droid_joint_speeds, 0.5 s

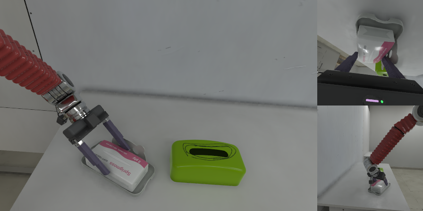R joints -73 41 102 -54 60 138, 358 457 55, 64 -30 -70, 44 90 1, 95. Camera 464 55 585, 2 79 -61, 100 3 8

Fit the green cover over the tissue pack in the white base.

[-0.03, -0.17, -0.02, 0.09, 0.13, -0.16, 0.26]
